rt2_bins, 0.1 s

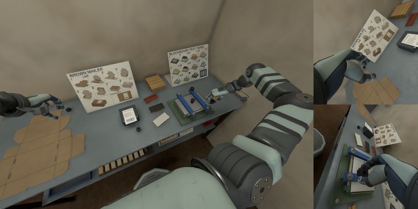R 378 -533 163, 1 1 -100, 53 85 2, 25, tips 13 21 104, 20 58 105, 5 59 105, -8 36 46. L 482 243 350, 1 0 -100, -99 17 -1, 36, tips 12 -15 104, 20 -63 105, 6 -63 105, -8 -34 55. Base. Head -23 53. Camera 121 -30 695, 56 -23 -80, -39 -92 0

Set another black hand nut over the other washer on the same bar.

0 128 128 128 128 128 128 222 127 127 128 128 128 128 129 128 127 128 128 128 128 128 128 128 128 128 143 128 128 128 128 128 128 128 128 128 128 128 128 128 128 128 128 128
